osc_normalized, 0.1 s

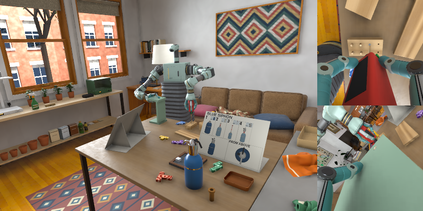R 501 -2 234, 17 98 -12, 13 -14 -98, 8, tips 0 -22 146, 1 5 144, -8 5 142. L 563 356 182, 1 2 -100, 94 34 1, 38, tips 0 24 145, 21 -19 145, -28 -6 145. Base. Camera 2244 937 705, -85 -46 -26, -46 89 -7

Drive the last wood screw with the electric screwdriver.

[0.000, 0.000, 0.000, 0.000, 0.000, 0.000, 0.37, 0.000, 0.000, 0.000, 0.000, 0.000, 0.000, 0.000, 0.000, 0.000, 0.000, 0.000, -0.012, 0.000, 0.000, 0.000, 0.67, 0.000, 0.000, 0.000, 0.000, 0.000, 0.000, 0.000, 0.000, 0.000, 0.000, 0.000, 0.000]
